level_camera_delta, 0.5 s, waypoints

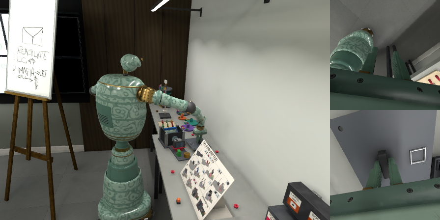R 335 875 1616, 0 100 0, -95 0 -31, 16. L -374 723 1984, -1 100 -1, 77 1 64, 32. Base. Camera 919, 1 35 94, 100 -4 0

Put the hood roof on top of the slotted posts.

R469352504500524501484 L500500500 B500500500
